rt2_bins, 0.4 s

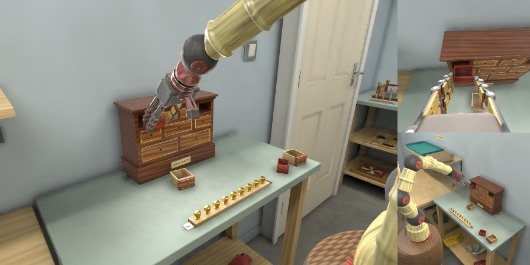R 576 297 225, 68 18 -71, 27 -96 1, 54. Base. Camera -142 471 462, 86 -36 -35, -39 -92 0

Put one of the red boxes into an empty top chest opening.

0 128 130 129 128 126 131 171 128 128 128
